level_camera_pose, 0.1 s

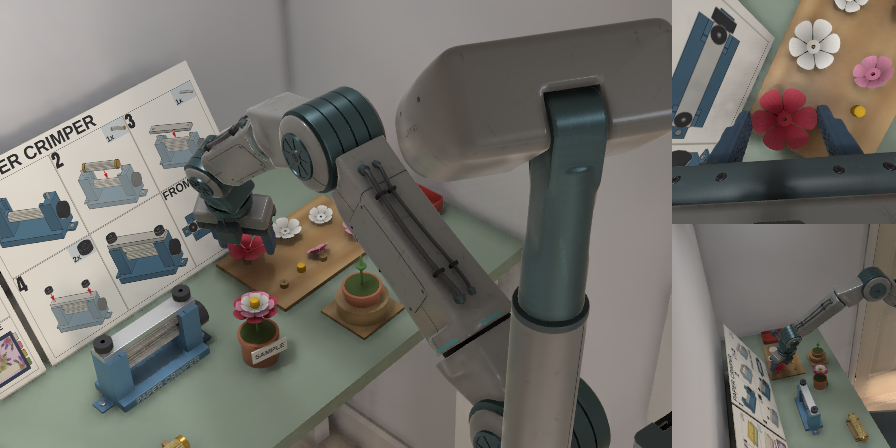R -185 1106 1342, 8 92 37, 97 1 -24, 65. Camera 1158, -3 62 78, 100 4 0
R454776585508592537597501476065

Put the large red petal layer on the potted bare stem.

R460770581508593537597501476061
